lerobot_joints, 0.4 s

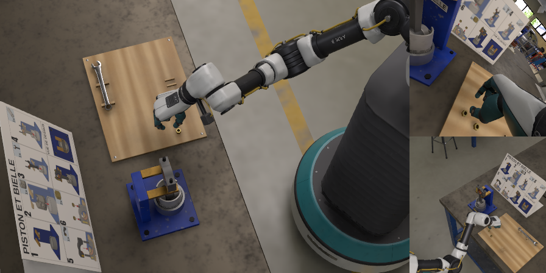R joints 33 33 87 12 -84 31, 560 -495 43, 0 0 -100, 81 -59 0, 11, tips 15 28 125, 15 65 125, 6 43 74, -10 40 66, -21 39 59. Torso joints 271. Base. Camera 1172 132 1751, -34 -28 -90, -67 74 3
{"j1.pos": 33.0, "j2.pos": 32.9, "j3.pos": 87.4, "j4.pos": 12.0, "j5.pos": -83.5, "j6.pos": 30.8, "grip.pos": 12, "thumb_x.pos": 15.0, "thumb_y.pos": 28.0, "thumb_z.pos": 124.7, "index_x.pos": 15.2, "index_y.pos": 65.0, "index_z.pos": 125.1, "middle_x.pos": 6.1, "middle_y.pos": 43.4, "middle_z.pos": 74.1, "ring_x.pos": -9.6, "ring_y.pos": 40.0, "ring_z.pos": 65.9, "little_x.pos": -20.9, "little_y.pos": 39.4, "little_z.pos": 59.2, "t1.pos": 270.9, "forward.pos": 0.0, "left.pos": 0.0, "turn_left.pos": 0.0}

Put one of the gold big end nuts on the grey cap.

{"j1.pos": 26.8, "j2.pos": 38.1, "j3.pos": 95.5, "j4.pos": 23.2, "j5.pos": -81.9, "j6.pos": 24.4, "grip.pos": 12, "thumb_x.pos": 15.2, "thumb_y.pos": 27.9, "thumb_z.pos": 123.8, "index_x.pos": 14.9, "index_y.pos": 65.4, "index_z.pos": 125.1, "middle_x.pos": 6.0, "middle_y.pos": 43.4, "middle_z.pos": 74.0, "ring_x.pos": -9.7, "ring_y.pos": 39.9, "ring_z.pos": 65.9, "little_x.pos": -20.6, "little_y.pos": 39.4, "little_z.pos": 59.3, "t1.pos": 270.9, "forward.pos": 0.0, "left.pos": 0.0, "turn_left.pos": 0.0}
